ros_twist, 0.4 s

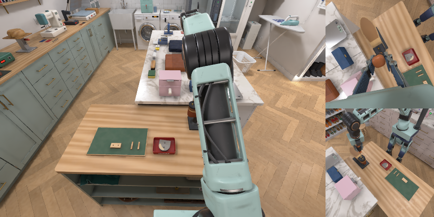R 642 -28 350, -3 -24 -97, -96 27 -4, 32. Base. Camera 2 137 765, 72 1 -69, 2 -100 0

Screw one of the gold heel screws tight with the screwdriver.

twist: {linear: {x: -0.015, y: -0.001, z: -0.002}, angular: {x: -0.08, y: 0.03, z: 2.10}}
gripper: {position: 0.000}
cmd_vel: {linear: {x: 0.000, y: 0.000}, angular: {z: 0.000}}
